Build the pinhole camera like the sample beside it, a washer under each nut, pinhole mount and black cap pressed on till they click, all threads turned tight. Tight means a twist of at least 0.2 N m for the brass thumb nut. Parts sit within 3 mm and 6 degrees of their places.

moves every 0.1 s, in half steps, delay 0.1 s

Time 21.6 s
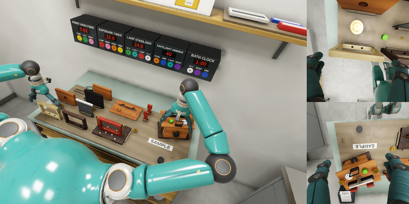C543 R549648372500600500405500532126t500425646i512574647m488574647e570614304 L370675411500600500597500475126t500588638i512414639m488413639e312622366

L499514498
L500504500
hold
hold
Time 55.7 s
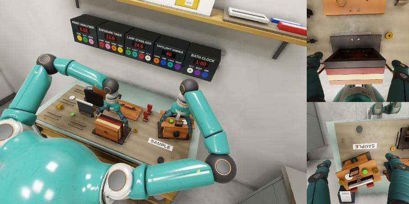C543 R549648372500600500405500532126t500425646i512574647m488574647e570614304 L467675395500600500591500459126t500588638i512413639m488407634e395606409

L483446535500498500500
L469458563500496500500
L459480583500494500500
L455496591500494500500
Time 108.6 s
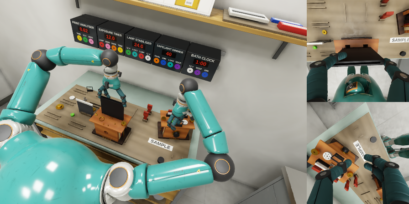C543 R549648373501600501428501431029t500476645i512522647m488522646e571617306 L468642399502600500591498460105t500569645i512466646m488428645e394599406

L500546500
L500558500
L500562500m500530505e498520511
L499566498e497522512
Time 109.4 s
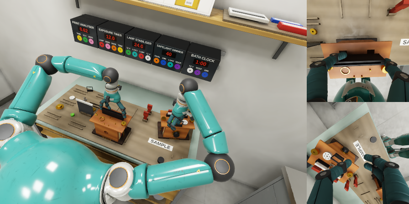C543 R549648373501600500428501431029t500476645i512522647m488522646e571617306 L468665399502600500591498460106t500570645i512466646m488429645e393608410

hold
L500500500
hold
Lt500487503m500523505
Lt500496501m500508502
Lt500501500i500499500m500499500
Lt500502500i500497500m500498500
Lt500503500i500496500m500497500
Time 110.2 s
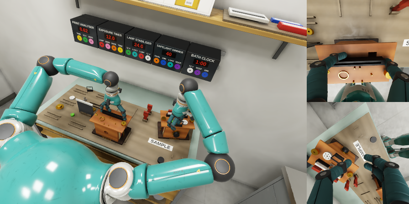C543 R549648373501600501428501431029t500476645i512522647m488522646e571616306 L468668399502600500591498460108t500572644i512466646m488428645e393609411

Lt500503500i500494500m500496500
Lt500507500i500479501m500490496
Lt500511495i500464501m500484490
Lt500511494i500458495m500486490
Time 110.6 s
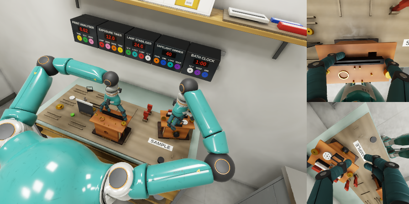C543 R549648373501600501428501431029t500476645i512522647m488522646e571616306 L468668399502600500591498460119t500577644i512459646m488422644e393609411

Lt500504497i500463491m500493494
Lt500499500i500483493m500500499
Li500497498m500504503
L500498500i500503501m500506505
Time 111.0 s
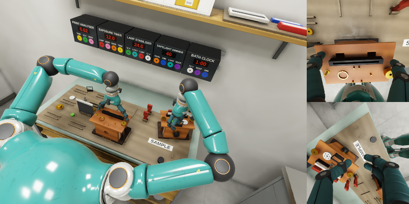C543 R549648373501600501428501431029t500476645i512522647m488522646e571616306 L468668399502600500591498460126t500585640i512416641m488411636e393609411

L500484500m500507506
L500468500
L500462500i500501501
L500466500m500502501
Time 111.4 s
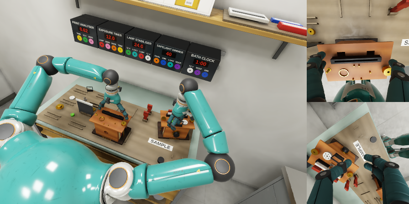C543 R549648373501600501428501431029t500476645i512522647m488522646e571616306 L468664399502600500591498460126t500583641i512418642m488417642e393608411

L502480499
hold
L500500500
hold
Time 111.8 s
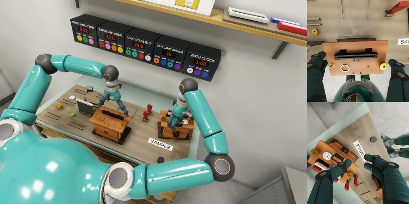C543 R549648373501600501428501431029t500476645i512522647m488522646e571616306 L468660399502600500591498460126t500582641i512419643m488419643e393606410

hold
Lt500499501i500501501m500501501
Lt500496502i500503502m500503502
Lt500494503i500506503m500506503
Lt500494503i500506503m500506503
Li500505502
hold
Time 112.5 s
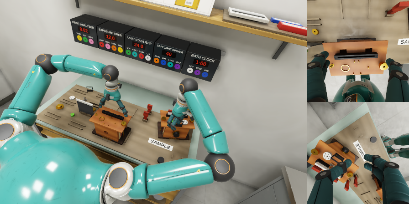C543 R549648373501600501428501431029t500476645i512522647m488522646e571616306 L468660399502600500591498460126t500577644i512424646m488424646e393606410

Lt500499501
hold
L498496501t500495500i500505500m500505500
L490478507t500487500i500513500m500513500
L479462518500496500500i500512500
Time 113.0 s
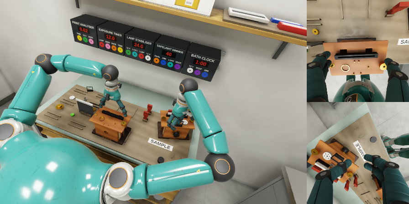C543 R549648373501600501428501431029t500476645i512522647m488522646e571616306 L467659399502600500591498460126t500573646i512429647m488429647e393606410

L454470539500488500500t500490500i500512500m500511500
L430488557500482500500t500493500i500512500m500512500
L419500568500480503500t500494500i500512500m500512500e423504500
L417500569500480503500t500494500i500512500m500512500
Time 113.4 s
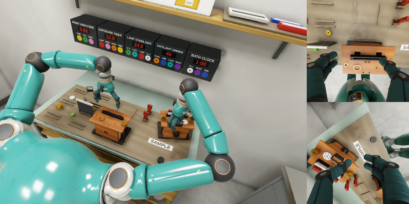C543 R549648373501600501428501431029t500476645i512522647m488522646e571616306 L456654408502600500595498469098t500560646i512445647m488444647e384606410

L420500567501480502500t500494500i500512500m500512500
L420504567501480502500t500493500i500512500m500512500
L423514565500480503500t500492500i500512500m500512500
L431528559500482500500t500491500i500512500m500512500
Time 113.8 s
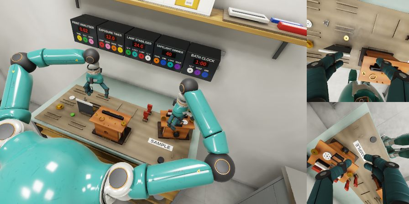C543 R549648373501600501428501431029t500476645i512522647m488522646e571616306 L439655423501600500599499483077t500552646i512459647m488458647e368608409

L449546545500488500500t500490500i500512500m500512500
L464558532501492502500t500490500i500512500m500512500
L479566518501494502500t500491500i500505500m500506500e481520502
L489568508t500488500i500505500m500505500
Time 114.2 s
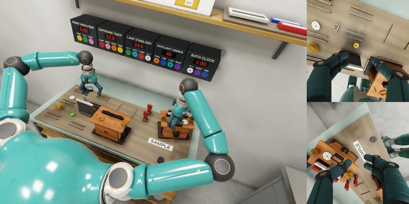C543 R549648373501600501428501431029t500476645i512522647m488522646e571616306 L428665432500600500600500492052t500541646i512472647m488472647e359614409

L497566502t500488500i500503500m500504500
L500566500t500488500
L501564502t500496499i500505499m500505499
L500564500t500497500i500501500m500501500
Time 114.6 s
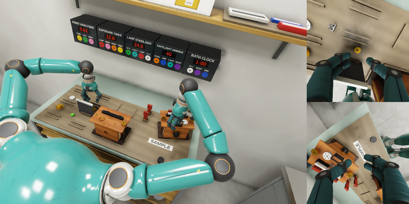C543 R549648373501600501428501431029t500476645i512522647m488522646e571616306 L427680433500600500600500493035t500528646i512476647m488476647e357618410

L500560500t500495498i500503499m500504499
L500552500t500488497i500507498m500507498
L500530500t500498500i500499500m500499500
Lt500502501
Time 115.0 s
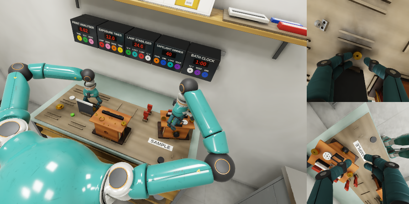C543 R549648373501600501428501431029t500476645i512522647m488522646e571616306 L427692433500600500600500492022t500520644i512481645m488481645e357624411

hold
hold
L500516500e503498500
L500532497
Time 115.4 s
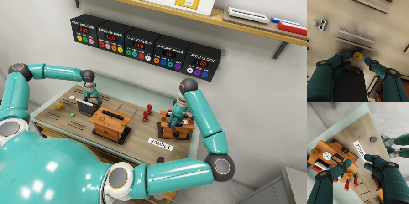C543 R549648373501600501428501431029t500476645i512522647m488522646e571616306 L427692433500600501600500493030t500524645i512477646m488477646e357624412

L500532497
L500524500
hold
L500504500
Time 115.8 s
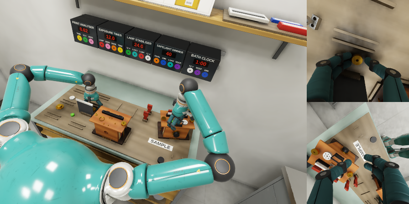C543 R549648373501600501428501431029t500476645i512522647m488522646e571616306 L427698432500600500600500493030t500524645i512477646m488477646e357626412

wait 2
Lt500496500i500504500m500504500
hold
Lt500496500m500504500
Lt500496500i500504500m500504500
Lt500496500i500504500m500504500
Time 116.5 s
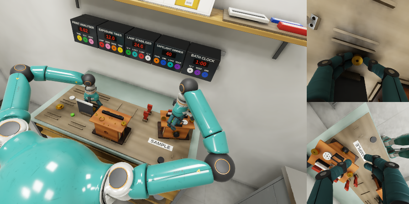C543 R549648373501600501428501431029t500476645i512522647m488522646e571616306 L427698432500600501600500492023t500521645i512480646m488480646e357626412

Lt500499500i500501500m500501500
Lt500495498i500503499m500504499
Lt500490497i500506498m500507498
Lt500488495i500509497m500509497
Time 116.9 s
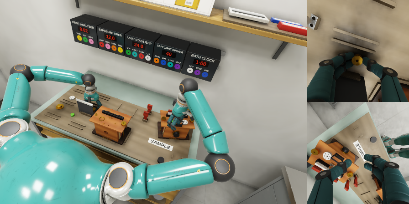C543 R549648373501600501428501431029t500476645i512522647m488522646e571616306 L427698432500600501600500492018t500518645i512483646m488483646e357626412

Lt500490496
L500484500t500490496i500510497m500510497
L500458500
L500432500i500509497
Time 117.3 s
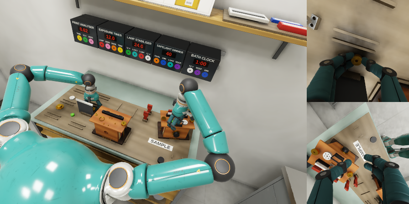C543 R549648373501600501428501431029t500476645i512522647m488522646e571616306 L427697432500600500600500492015t500516644i512484646m488484646e357626412

L500418500
L500412500
L502412499498498501500
L506412491498490501500e510462490
